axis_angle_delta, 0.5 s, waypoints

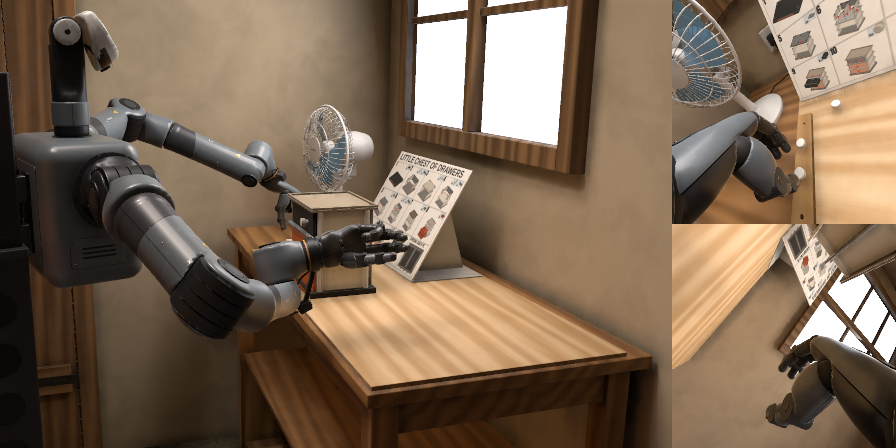R 518 -357 935, 52 -84 12, 83 53 15, 50, tips 17 14 124, 27 80 125, 6 80 125, -13 40 67. L 720 352 832, 0 0 -100, -97 -24 0, 32, tips 17 -22 123, 26 -71 124, 6 -71 125, -13 -40 66. Base. Camera -305 -1362 1262, 55 80 -21, 82 -57 1

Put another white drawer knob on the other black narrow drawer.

right position: 0.0 0.0 0.0; rotation: -0.31 -0.91 -0.27 0.1; gripper: 4.9; thumb: 0.0 0.0 0.0; index: 0.0 0.0 0.0; middle: 0.0 0.0 0.0; ring: 0.0 0.0 0.0
left position: -0.1 0.0 -4.7; rotation: 0.65 -0.68 -0.35 0.3; thumb: 0.0 0.0 0.0; index: 0.0 -0.1 0.0; middle: 0.0 0.0 0.0; ring: 0.0 0.0 0.0
base: 0.0 0.0 0.0
